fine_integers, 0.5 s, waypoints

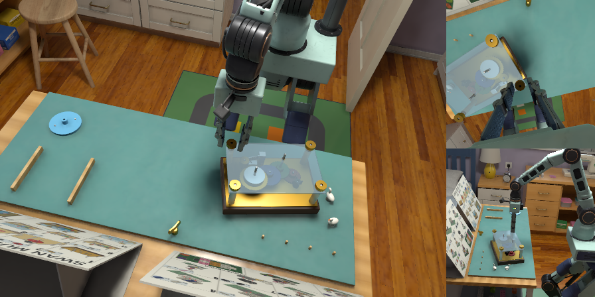R 448 -71 130, 0 0 -100, 1 -100 0, 36. Base. Camera 980 -31 772, -61 -7 -79, -22 97 9
44840,-7088,13028,-31412,-180,38,3605,0,0,0

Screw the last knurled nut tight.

44853,-7110,13030,-26008,-17634,41,3605,-8,7,0
